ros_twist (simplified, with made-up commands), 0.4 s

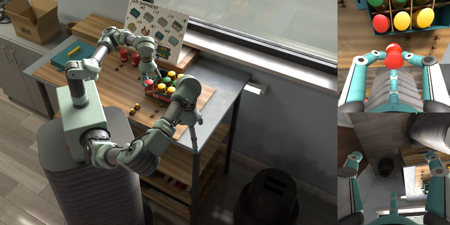R 376 -318 1274, 0 0 -100, 0 100 0, 142, tips 0 -82 147, 71 41 147, -71 41 147. L 387 271 1047, 0 0 -100, 92 -39 0, 37, tips 0 27 145, 23 -13 145, -24 -13 145. Base. Camera 37 -1173 2340, 21 66 -72, 95 -32 -2

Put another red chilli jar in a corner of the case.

right_twist: {linear: {x: 0.001, y: -0.001, z: -0.001}, angular: {x: 0.00, y: 0.00, z: 0.00}}
right_gripper: {position: 0.142}
right_thumb: {thumb_x: 0.000, thumb_y: 0.000, thumb_z: 0.000}
right_index: {index_x: 0.000, index_y: 0.000, index_z: 0.000}
right_middle: {middle_x: 0.000, middle_y: 0.000, middle_z: 0.000}
left_twist: {linear: {x: 0.198, y: -0.075, z: 0.031}, angular: {x: 0.00, y: 0.00, z: -0.02}}
left_gripper: {position: 0.022}
left_thumb: {thumb_x: 0.000, thumb_y: 0.000, thumb_z: 0.000}
left_index: {index_x: 0.003, index_y: -0.002, index_z: 0.000}
left_middle: {middle_x: -0.003, middle_y: 0.000, middle_z: 0.003}
cmd_vel: {linear: {x: 0.000, y: 0.000}, angular: {z: 0.000}}
